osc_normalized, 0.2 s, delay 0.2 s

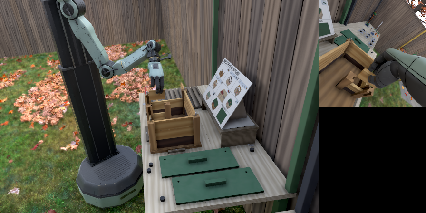R 523 241 277, 1 -12 -99, 85 -52 7, 6, tips 20 44 148, 31 69 150, 9 69 149, -13 51 67. Base. Camera 1602 -486 897, -72 48 -49, 60 80 -9

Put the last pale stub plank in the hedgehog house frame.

[0.000, 0.001, -0.071, 0.000, 0.000, 0.000, 1.00, 0.000, 0.000, 0.000, 0.000, 0.000, 0.000, 0.000, 0.000, 0.000, 0.000, 0.000, 0.000, 0.000, 0.000, 0.000]
